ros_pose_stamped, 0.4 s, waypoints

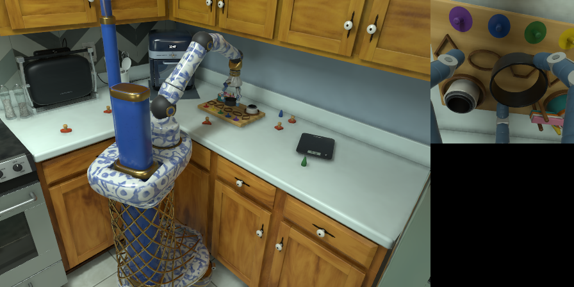R 565 -146 109, -1 0 -100, 66 75 -1, 87, tips 0 -57 147, 42 24 147, -43 25 147. Base. Camera -1049 -700 795, 81 32 -50, 40 -92 4
pose: {position: {x: 0.5655, y: -0.1459, z: 0.1092}, orientation: {x: -0.355, y: -0.935, z: 0.003, w: 0.003}}
gripper: {position: 0.0874}
thumb: {thumb_x: 0.0000, thumb_y: -0.0566, thumb_z: 0.1465}
index: {index_x: 0.0422, index_y: 0.0245, index_z: 0.1468}
middle: {middle_x: -0.0428, middle_y: 0.0255, middle_z: 0.1469}
base: {forward: 0.0000, left: 0.0000, turn_left: 0.000}

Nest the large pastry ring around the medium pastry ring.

pose: {position: {x: 0.6145, y: -0.2547, z: 0.1102}, orientation: {x: -0.356, y: -0.935, z: 0.005, w: 0.000}}
gripper: {position: 0.0723}
index: {index_x: 0.0344, index_y: 0.0238, index_z: 0.1460}
middle: {middle_x: -0.0349, middle_y: 0.0246, middle_z: 0.1461}
base: {forward: 0.0000, left: 0.0000, turn_left: 0.001}
